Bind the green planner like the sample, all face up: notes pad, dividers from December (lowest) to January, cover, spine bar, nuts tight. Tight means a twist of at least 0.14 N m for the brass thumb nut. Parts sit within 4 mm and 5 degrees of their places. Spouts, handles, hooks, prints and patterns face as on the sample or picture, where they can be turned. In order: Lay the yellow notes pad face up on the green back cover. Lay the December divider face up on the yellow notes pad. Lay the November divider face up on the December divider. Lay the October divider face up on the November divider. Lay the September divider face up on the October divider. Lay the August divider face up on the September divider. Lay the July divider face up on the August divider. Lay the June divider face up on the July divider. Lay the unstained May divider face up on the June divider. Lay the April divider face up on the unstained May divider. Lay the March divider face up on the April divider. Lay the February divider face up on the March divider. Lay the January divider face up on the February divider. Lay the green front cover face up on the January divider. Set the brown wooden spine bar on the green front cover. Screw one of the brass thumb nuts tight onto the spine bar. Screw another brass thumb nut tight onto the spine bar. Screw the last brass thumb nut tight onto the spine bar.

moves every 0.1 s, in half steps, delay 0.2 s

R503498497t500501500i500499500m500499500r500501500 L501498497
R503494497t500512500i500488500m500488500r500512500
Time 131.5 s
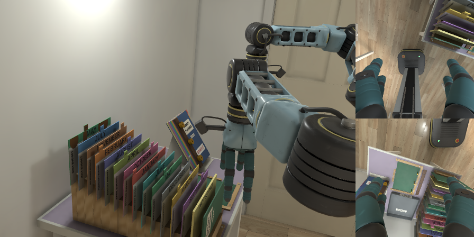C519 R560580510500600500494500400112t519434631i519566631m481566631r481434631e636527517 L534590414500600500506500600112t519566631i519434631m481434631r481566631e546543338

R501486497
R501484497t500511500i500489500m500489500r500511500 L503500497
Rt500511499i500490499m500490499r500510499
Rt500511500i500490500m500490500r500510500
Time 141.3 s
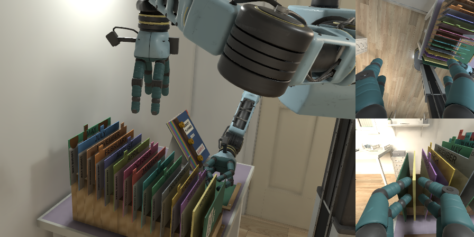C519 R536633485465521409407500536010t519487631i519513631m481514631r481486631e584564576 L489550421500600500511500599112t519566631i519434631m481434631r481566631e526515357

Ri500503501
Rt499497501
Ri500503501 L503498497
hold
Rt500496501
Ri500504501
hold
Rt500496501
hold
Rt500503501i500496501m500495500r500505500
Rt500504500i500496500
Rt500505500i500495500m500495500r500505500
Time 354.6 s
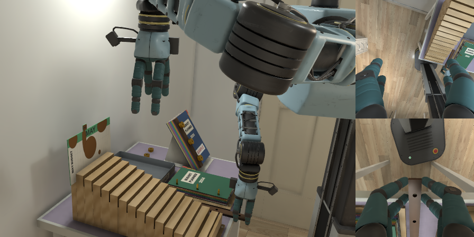C519 R561663487500600500466500406021t519482632i519519632m481519632r481481631e569578556 L489550420500600500511500599112t519566631i519434631m481434631r481566631e527514356

hold
Rt500506498i500490496m500491496r500509497
hold
hold
Rm500490497
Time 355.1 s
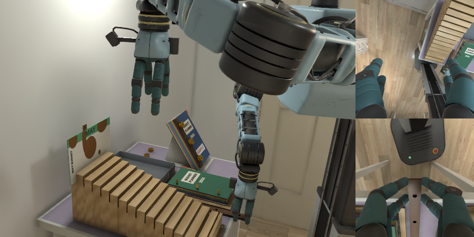C519 R560663487500600500466500406019t519483630i519518631m481518631r481482630e569578556 L489550420500600500511500599112t519566631i519434631m481434631r481566631e527514356

hold
R501502502
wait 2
R501496502t500508498i500487496m500487496r500511497
R499492503t500509497i500485495m500486495r500513496
R498484501m500485494r500514495
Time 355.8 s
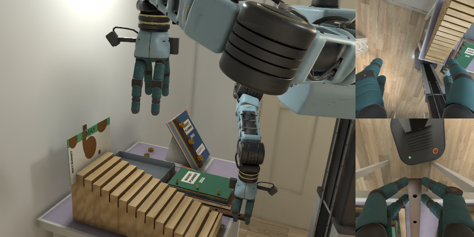C519 R560663487500600500466500406019t519483630i519518630m481518631r481482630e569578556 L489550420500600500511500599112t519566631i519434631m481434631r481566631e527514356

R496474501t500506498i500490497m500491497r500509497
R493464505t500507498i500488496m500489496r500511496
R490458508t500506498i500490497m500491497r500509497
R482456515500502500500
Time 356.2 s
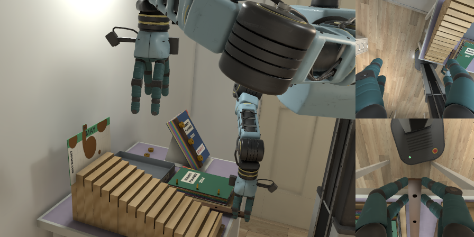C519 R560660487500600500466500406019t519483630i519518631m481518631r481482631e568578557 L489550420500600500511500599112t519566631i519434631m481434631r481566631e527514356

R476454523500504500500
R469456532500506500500t500507498i500489496m500489496r500510496
R467460539
R468470543t500508498i500487496m500488496r500512496
